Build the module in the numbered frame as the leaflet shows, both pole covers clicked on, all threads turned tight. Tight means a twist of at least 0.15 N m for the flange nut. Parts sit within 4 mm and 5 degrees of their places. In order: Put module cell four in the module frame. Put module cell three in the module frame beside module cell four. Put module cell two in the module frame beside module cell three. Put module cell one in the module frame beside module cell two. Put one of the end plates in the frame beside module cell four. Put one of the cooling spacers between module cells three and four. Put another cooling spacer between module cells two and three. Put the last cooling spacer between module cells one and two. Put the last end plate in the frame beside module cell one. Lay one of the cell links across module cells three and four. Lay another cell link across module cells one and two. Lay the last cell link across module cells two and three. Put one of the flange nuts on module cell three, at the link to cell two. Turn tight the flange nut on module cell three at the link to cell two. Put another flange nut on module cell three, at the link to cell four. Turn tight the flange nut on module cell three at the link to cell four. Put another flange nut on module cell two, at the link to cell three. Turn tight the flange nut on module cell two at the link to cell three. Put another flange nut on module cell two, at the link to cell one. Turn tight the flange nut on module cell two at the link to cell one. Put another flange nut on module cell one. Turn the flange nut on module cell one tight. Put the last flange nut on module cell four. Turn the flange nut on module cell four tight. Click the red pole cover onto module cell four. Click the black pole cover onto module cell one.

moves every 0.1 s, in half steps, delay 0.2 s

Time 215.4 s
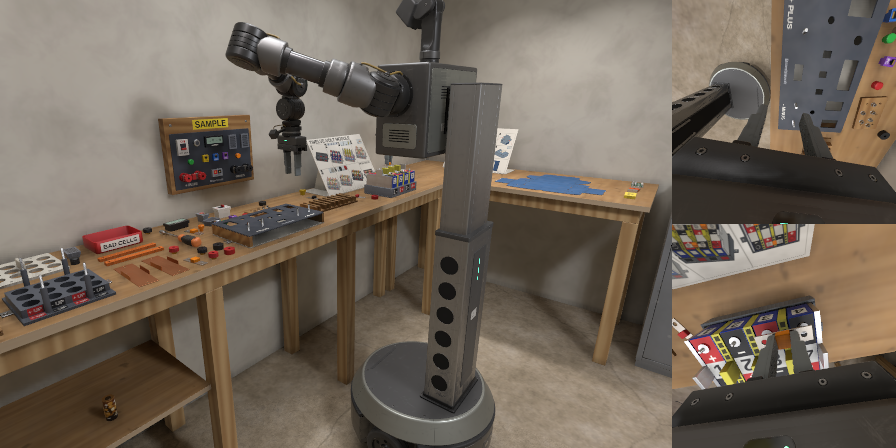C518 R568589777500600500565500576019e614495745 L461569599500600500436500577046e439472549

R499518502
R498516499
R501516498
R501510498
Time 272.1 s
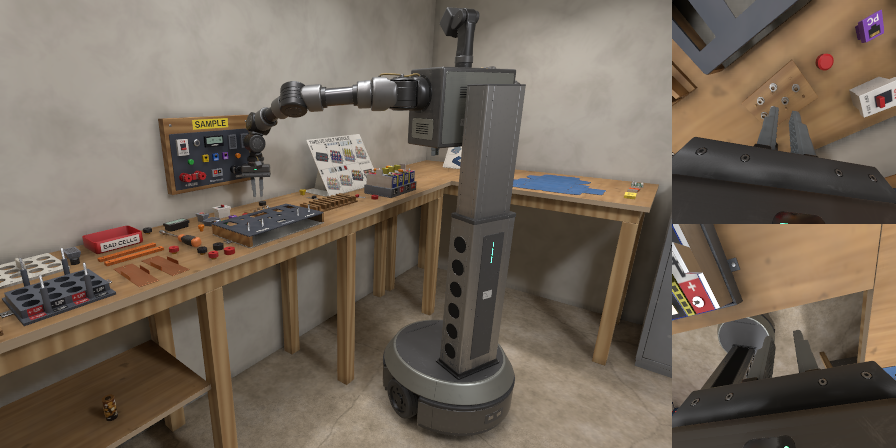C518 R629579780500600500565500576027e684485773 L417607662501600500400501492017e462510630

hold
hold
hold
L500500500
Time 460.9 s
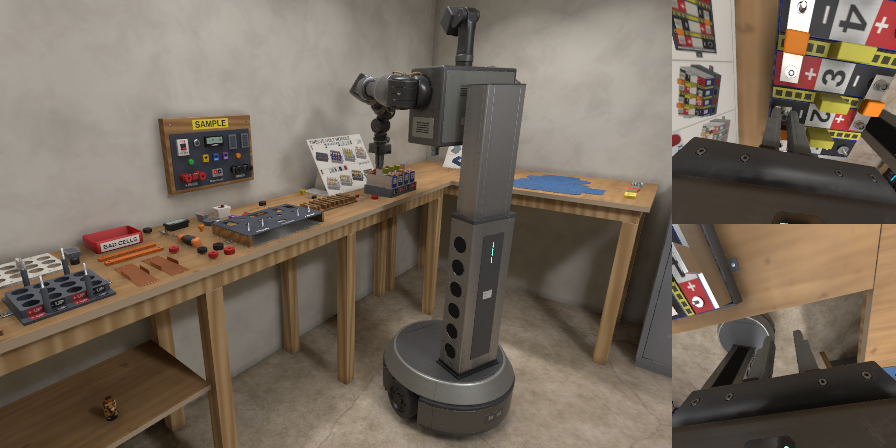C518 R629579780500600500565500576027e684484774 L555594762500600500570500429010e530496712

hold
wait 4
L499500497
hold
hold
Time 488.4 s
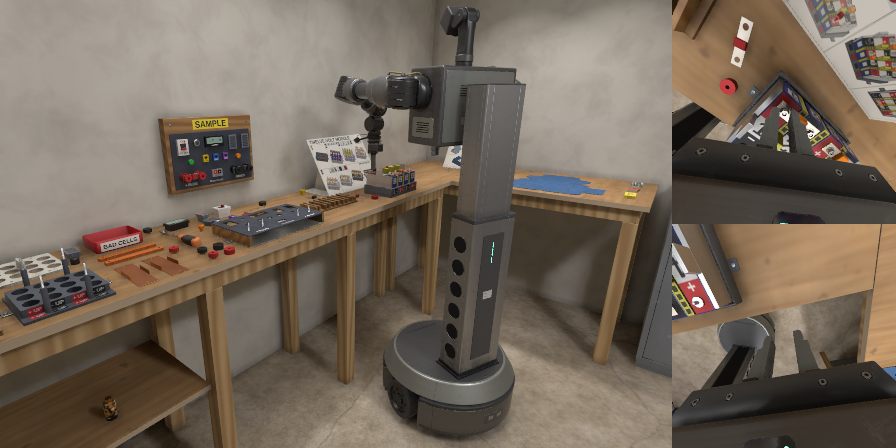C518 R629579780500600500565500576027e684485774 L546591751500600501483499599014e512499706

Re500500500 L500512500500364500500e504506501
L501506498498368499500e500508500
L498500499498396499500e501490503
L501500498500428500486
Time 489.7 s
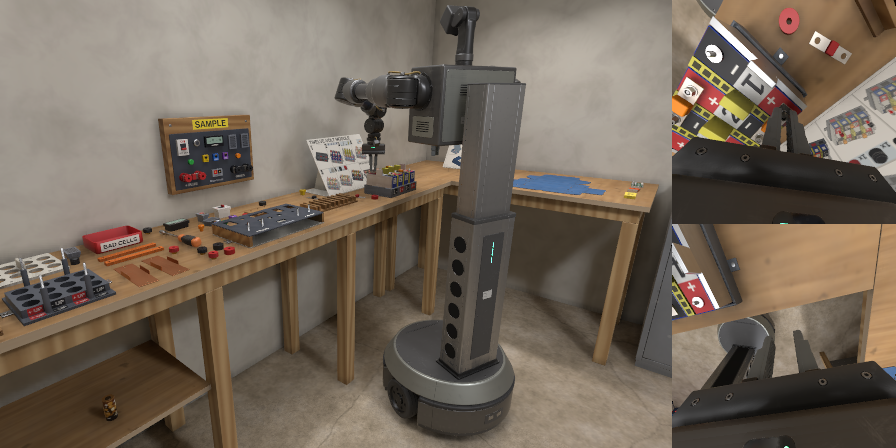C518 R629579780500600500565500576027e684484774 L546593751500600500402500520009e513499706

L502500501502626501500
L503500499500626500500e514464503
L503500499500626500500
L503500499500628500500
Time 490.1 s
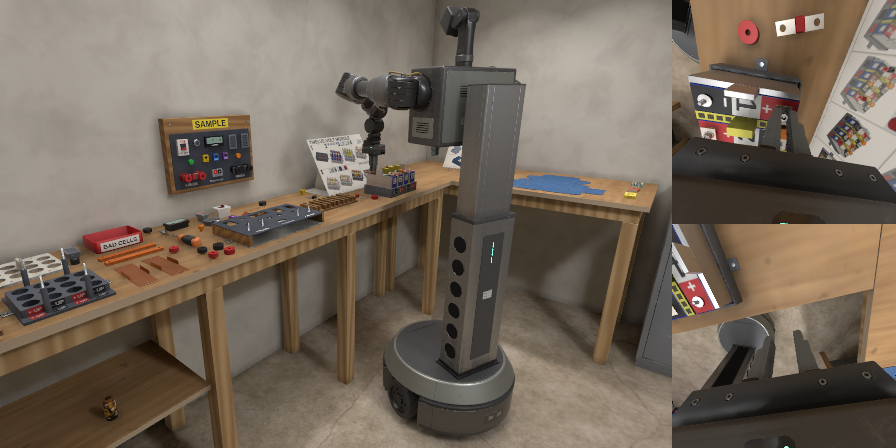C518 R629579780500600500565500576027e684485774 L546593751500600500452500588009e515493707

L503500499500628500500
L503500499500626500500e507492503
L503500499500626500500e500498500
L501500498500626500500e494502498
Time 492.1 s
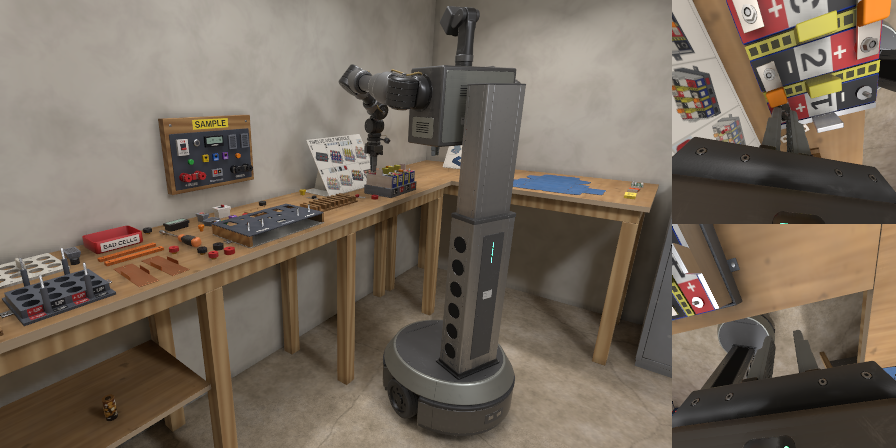C518 R629579780500600500565500576027e684484774 L546593751500600501535501406009e518488707

hold
hold
hold
L497498501500492500500
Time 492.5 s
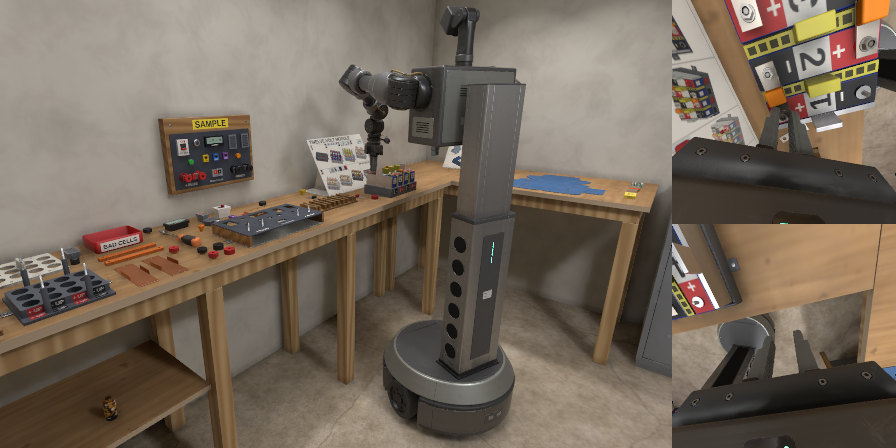C518 R629579780500600500565500576027e684484774 L546593751500600500535500406014e518488707

L498496499500450500500
L500492500500404500500
L501490498500374500500
L500488500500366500500
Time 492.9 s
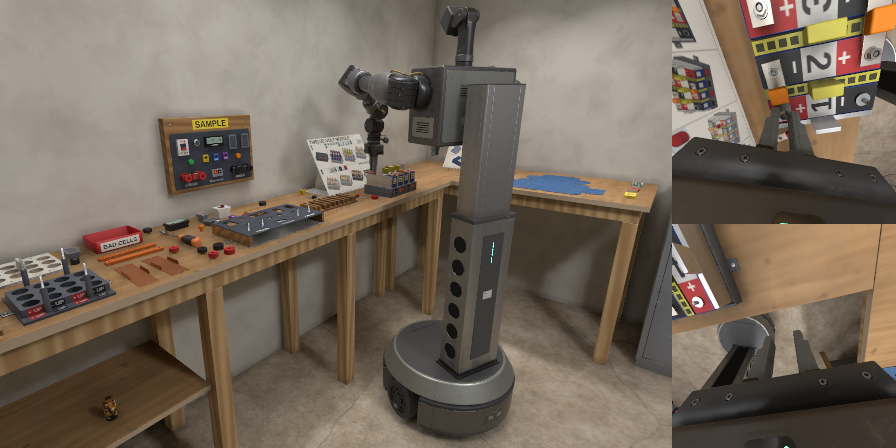C518 R629579780500600500565500576027e684484774 L546592751500600500568500427014e517490707

L500494500500364500500
L500496500500364500500
L500500500500364500500
L500500500500366500500e494518498
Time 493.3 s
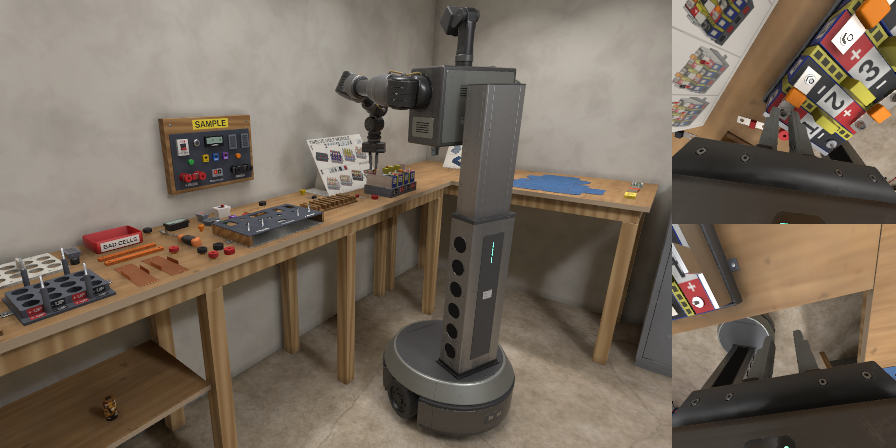C518 R629579780500600500565500576027e684484774 L546591751500600500600500508014e513496706

L500500500500364500500e498506499
L500500500500366500500e502494501
L501500498500364500500e500498500
L501500498498366499500e500502500
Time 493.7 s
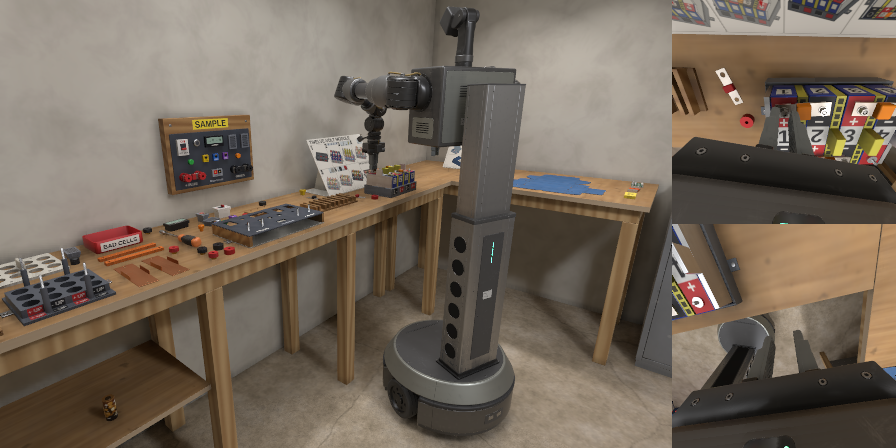C518 R629579780500600500565500576027e684484774 L546591751500600501557499582014e512498706

L498500499498366499500e500500500
L500500500500364500500e500502500
L500506500500366500500e500504500
Re500498500 L501514498500366500500e502512501
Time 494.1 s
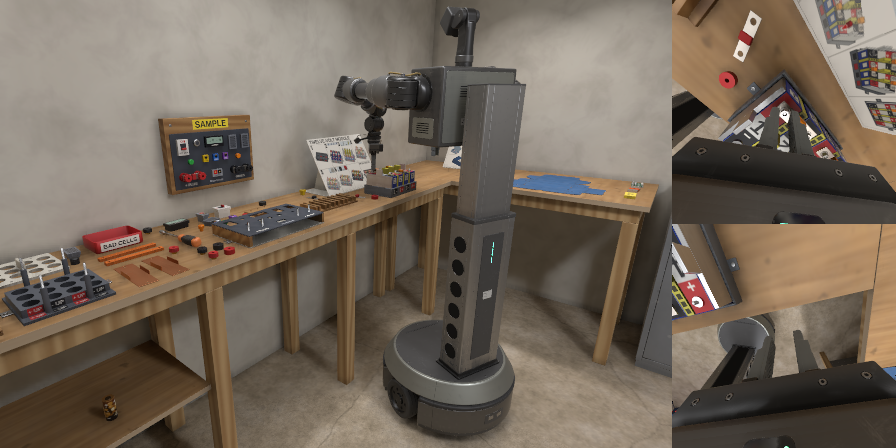C518 R629579780500600500565500576027e684485774 L546591751500600500482500598014e513498706

Re498502499 L500512500500366500500e502510501
L500506500500370500500e500506500
Re500496500 L500500500500396500500e502496501
L500500500500426500486
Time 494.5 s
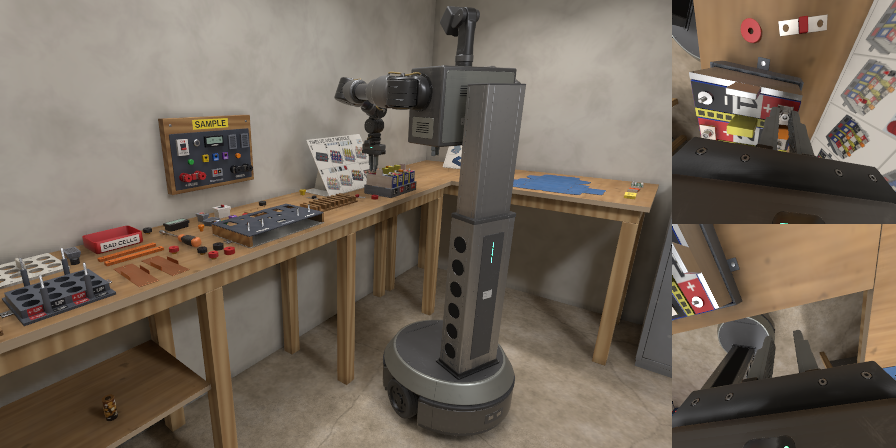C518 R629579780500600500565500576027e684484774 L546593751500600501413500549014e513500706

L501500498498460499500
hold
hold
L501498498500508500500
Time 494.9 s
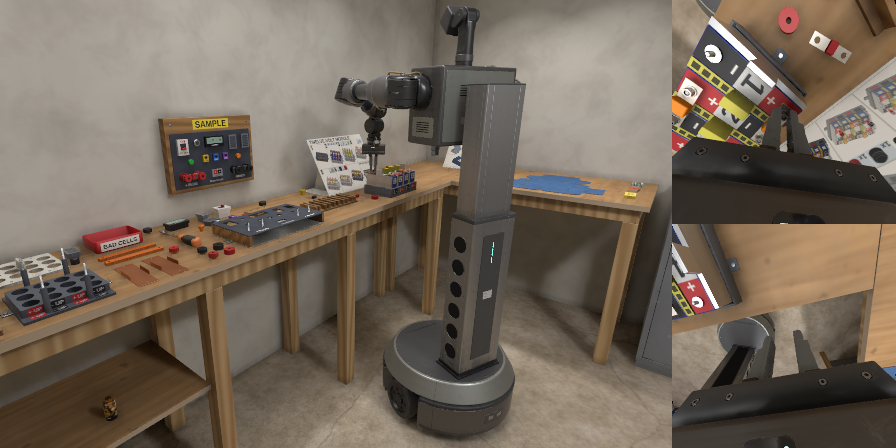C518 R629579780500600500565500576027e684484774 L546593751500600500401500517009e513500706

L501498498500548500500
L501498498500590500500e507476503
L501498498500620500500
L501500498500626500500
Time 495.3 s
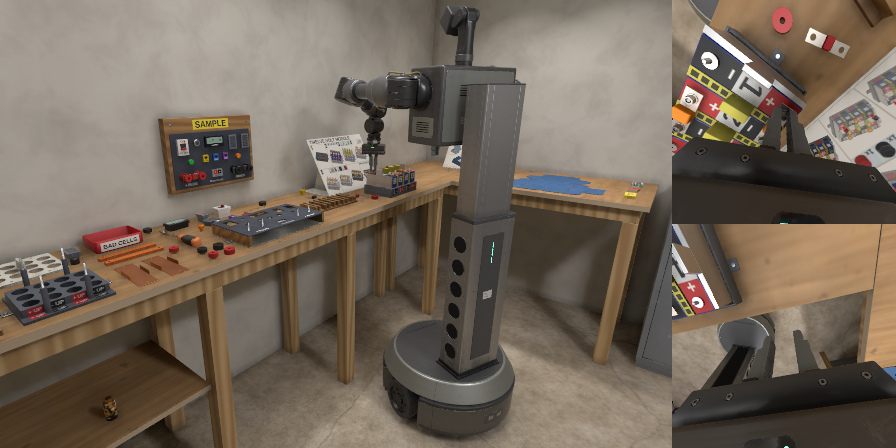C518 R629579780500600500565500576027e684484774 L546593751500600500415500552009e513498706

L501500498500626500500e514464503
L503500499500626500500
L501500498500626500500
L501500498500628500500
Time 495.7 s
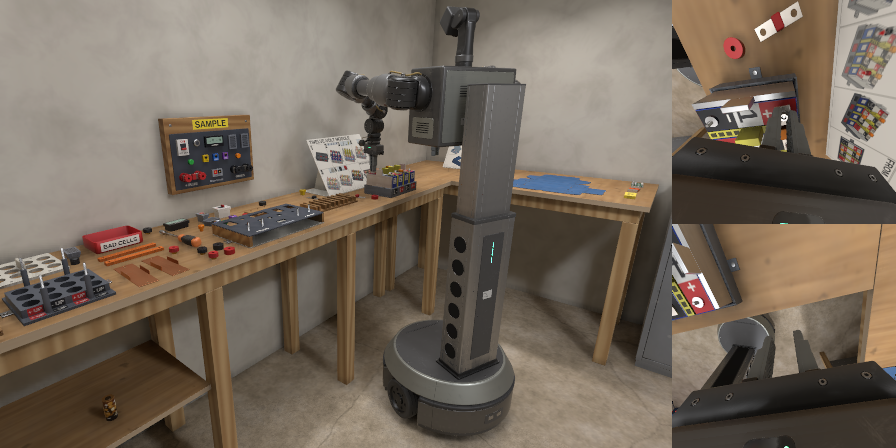C518 R629579780500600500565500576027e684484773 L546593751500600501481499598009e516492707

L501500498500626500500e508482501
L501500498500626500500e504494501
L501500498500626500500e500498500
L501500498500626500500e498500499
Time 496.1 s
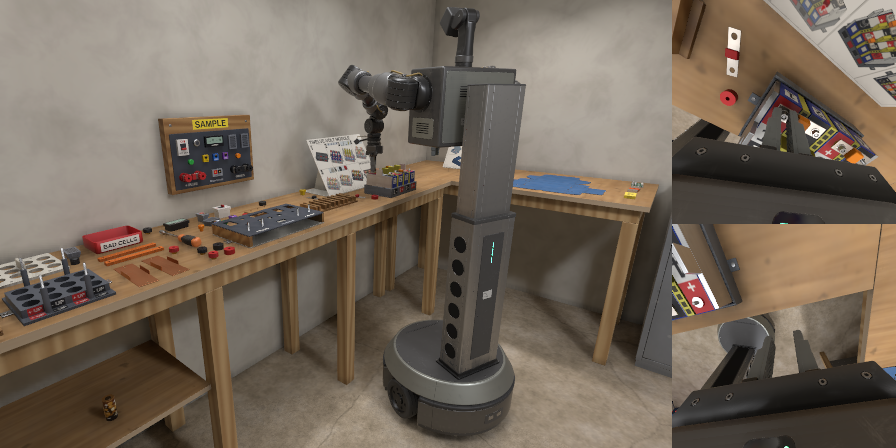C518 R629579780500600500565500576027e684484773 L546593751500600501552500585009e518488707

L501500498500628500500e496502499
L501500498500628500500e498500499
L501500498500626500500e500498500
L501500498500626500500e500500500
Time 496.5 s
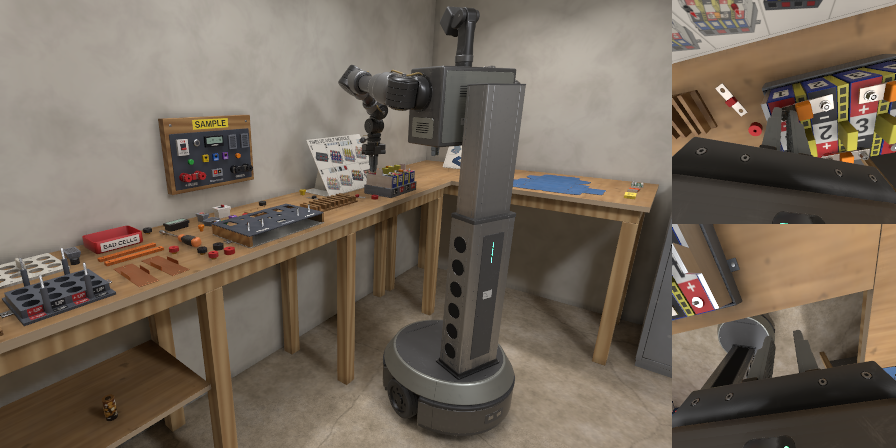C518 R629579780500600500565500576027e684484774 L546593751500600500598500519009e518488707

L501500498500626500500e500500500
L501500498500628500500e498502499
L501500498500626500500e498502499
L501500498500618500500e500500500
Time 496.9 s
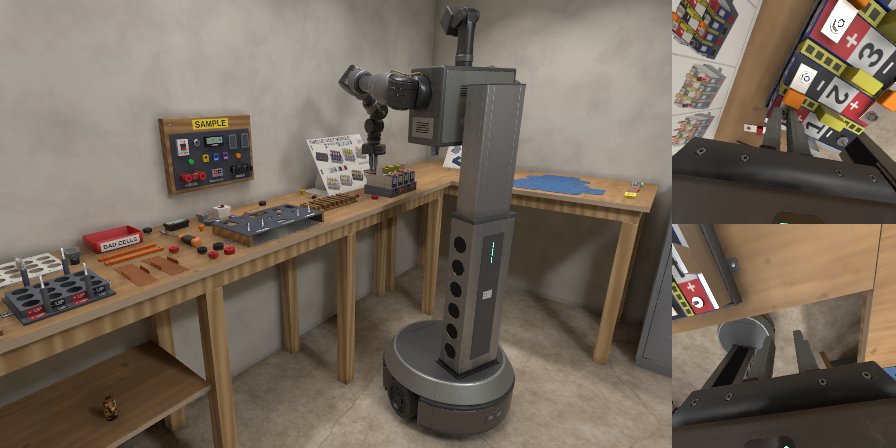C518 R629579780500600500565500576027e684484774 L546593751500600501579500439009e518488707

L501500498500580500500
hold
hold
hold
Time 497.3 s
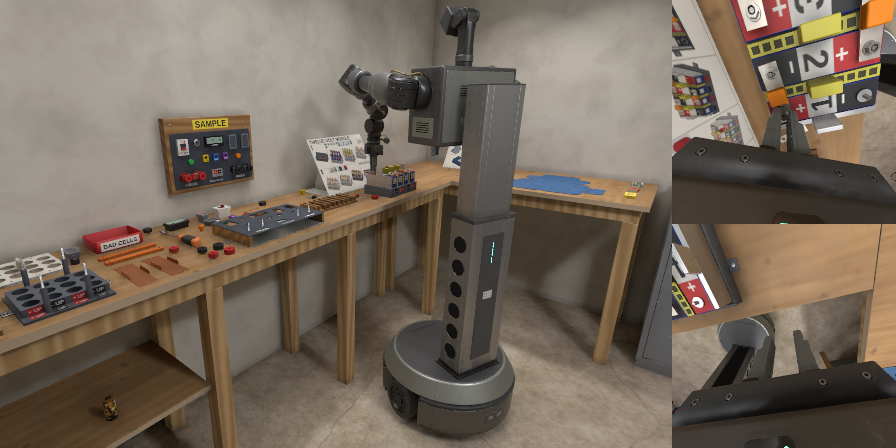C518 R629579780500600500565500576027e684484774 L546593751500600501535501406009e518488707

L501500498500500500510
L501500498500500500505
hold
hold
L500498500500492500500
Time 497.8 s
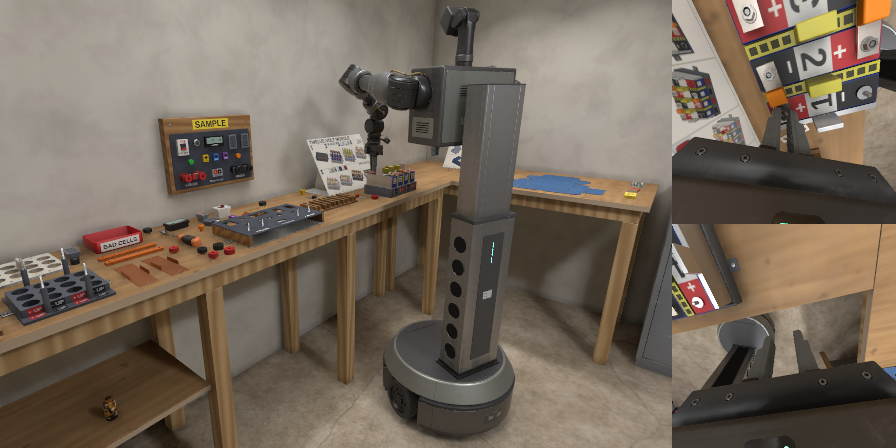C518 R629579780500600500565500576027e684484774 L546593751500600501534500406014e519488707

L500494500500450500500
L497490501500404500500
L498488499500374500500
L498488499500366500500
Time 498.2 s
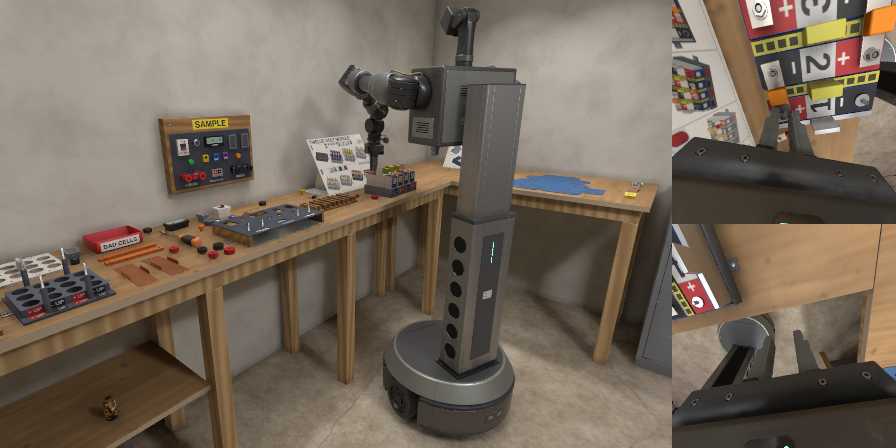C518 R629579780500600500565500576027e684484774 L546592751500600500568500427014e517489707

L501494498500364500500
L500498500500364500500
L500500500500366500500
L500500500500366500500e494520498
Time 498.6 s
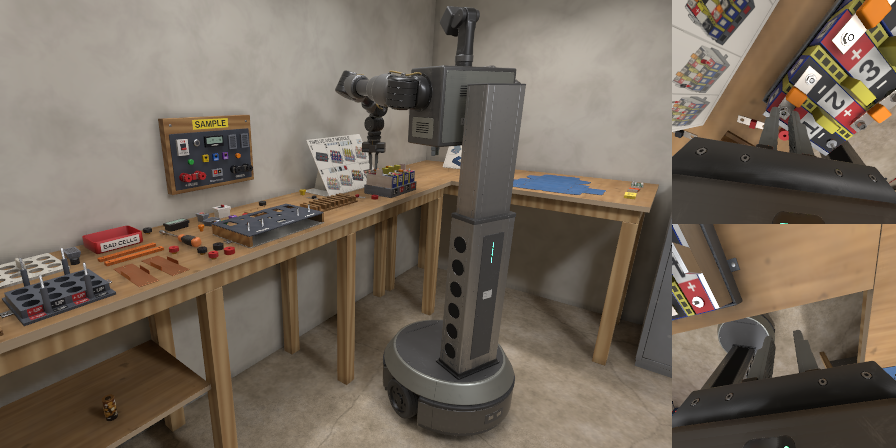C518 R629579780500600500565500576027e684484774 L546591751500600500600500496014e513495706

L500500500500366500500e498508499
L500500500500364500500e502498501
L502500501500364500500e504498501
L500500500500366500500e502496501
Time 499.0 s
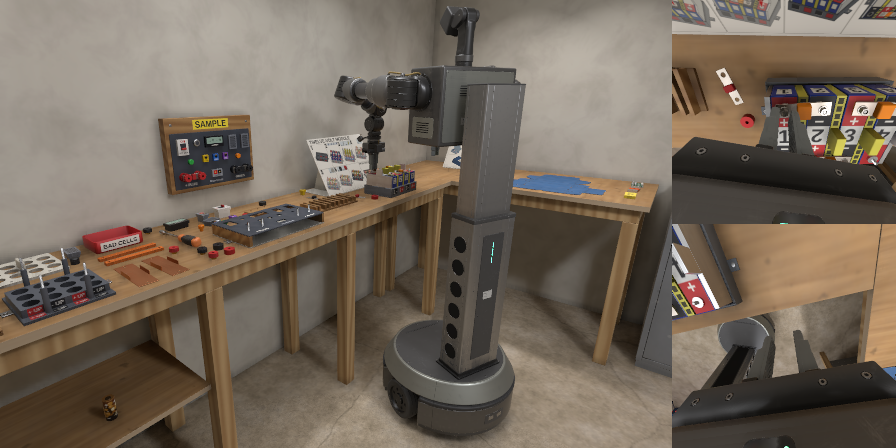C518 R629579780500600500565500576027e684484774 L546591751500600500565500576014e512498706

L500500500498364499500e502500501
L498500499498364499500e500502500
L501508498500364500500e500508500
L501514498500364500500e498514499
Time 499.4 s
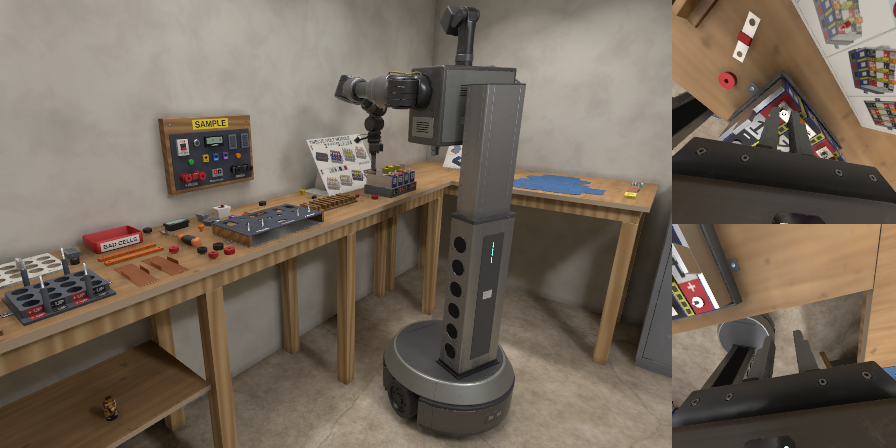C518 R629579780500600500565500576027e684484774 L546591751500600500472500596014e513498706

Re500502500 L501514498500364500500e500512500
L500504500500370500500e498510499
L500502500500396500500e497504501
Re500500500 L500498500500426500486e502494501
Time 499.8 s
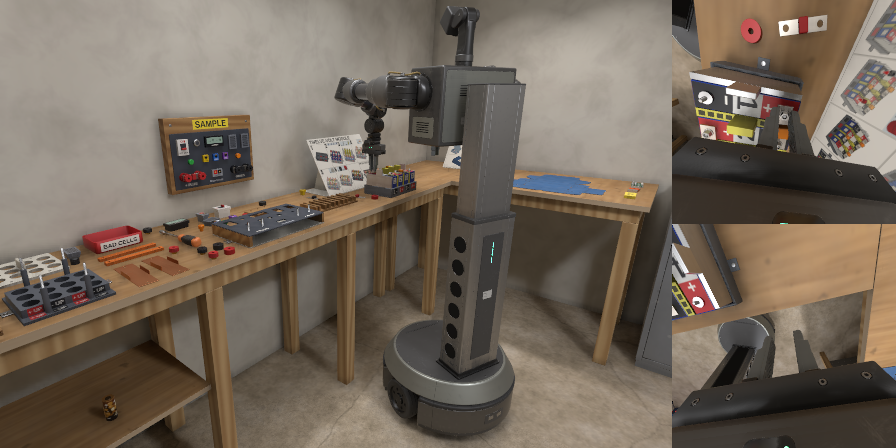C518 R629579780500600500565500576027e684484774 L546593751500600500413500549014e513500706

L500500500500460500500
hold
hold
L500500500500508500500
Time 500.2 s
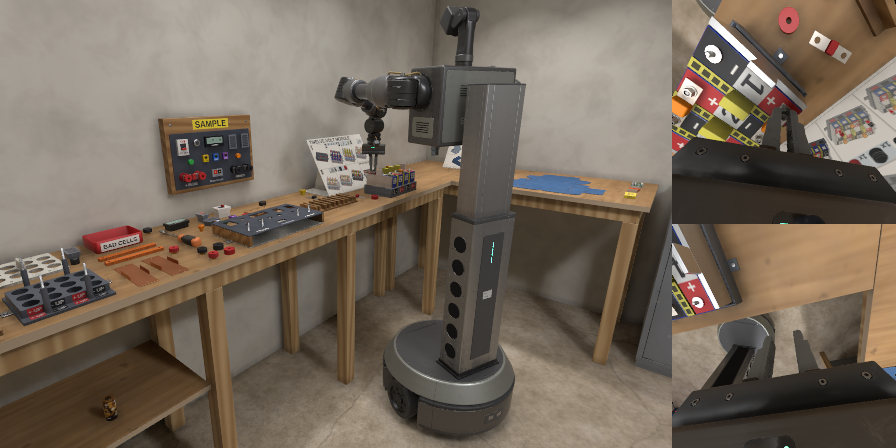C518 R629579780500600500565500576027e684484774 L546593751500600500401500516009e513499706

L500500500500548500500
L500500500500592500500e509474504
L500500500500618500500
L503500499500624500500
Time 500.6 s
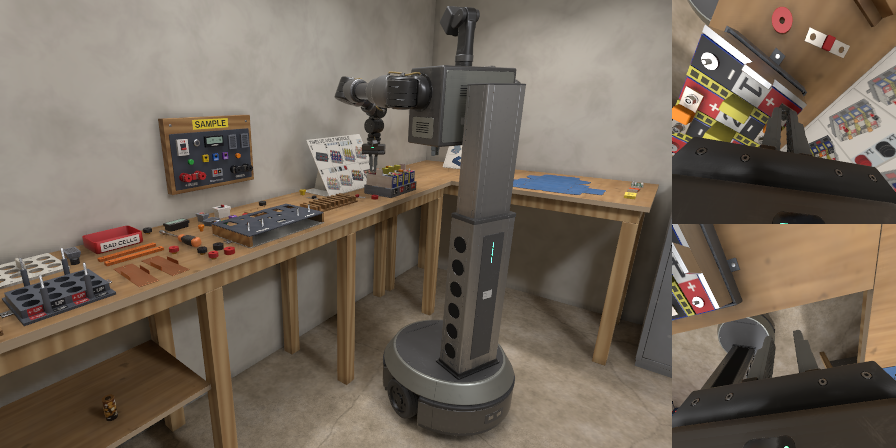C518 R629579780500600500565500576027e684484774 L546593751500600500415500553009e513497706

L503500499500626500500
L503500499500628500500e517466505
L503500499500626500500
L503500499500626500500e514478503
